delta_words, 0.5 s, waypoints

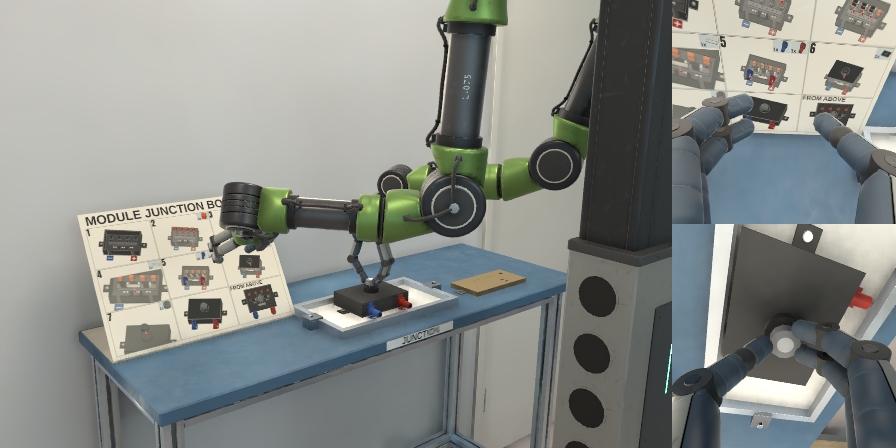R 84 501 1518, 4 100 -8, 87 -7 -50, 16, tips 0 -18 145, 12 15 146, -12 15 146. L -200 374 1297, -47 57 67, 82 0 57, 50, tips 0 34 146, 12 -33 146, -12 -32 147. Base. Camera 1434, 0 24 97, 100 0 0

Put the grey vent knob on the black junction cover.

R right 3 down 1 away 1 cw 57 close 14t500519493i500484493m500484493 L right 0 close 1t500500500i500500500m500500500
